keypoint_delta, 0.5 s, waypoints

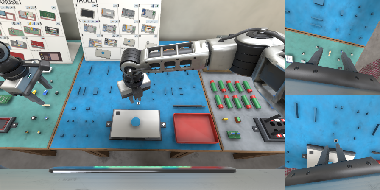R -30 463 269, 0 100 0, 92 0 40, 23. L -377 406 258, 0 100 0, -1 0 -100, 60. Base. Head 0 58. Camera 518, 0 85 53, 100 0 0

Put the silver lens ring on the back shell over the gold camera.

R513502508496500514503500488 E500499
